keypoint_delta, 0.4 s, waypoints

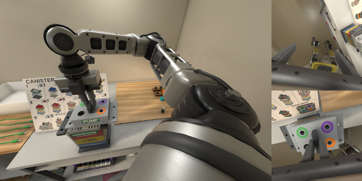R -170 245 240, 0 100 1, 99 0 16, 14. L -365 88 -42, 0 100 0, 59 0 81, 110. Base. Head -54 38. Camera 505, 0 61 79, 100 0 0

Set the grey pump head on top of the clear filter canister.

R468502494513500502486500498 L500500500 B500500500 E500500
